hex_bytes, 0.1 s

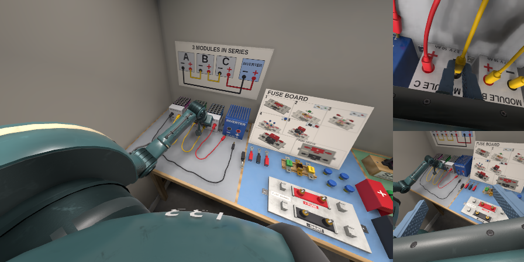R 404 86 -64, -26 40 88, 96 2 28, 110. L 47 495 581, 22 84 50, -92 1 39, 14. Base. Head 34 43. Camera 566, 0 68 73, 100 0 0

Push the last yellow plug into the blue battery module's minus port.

8008008008008008000007F57FE80C800800800FFF800800800800800
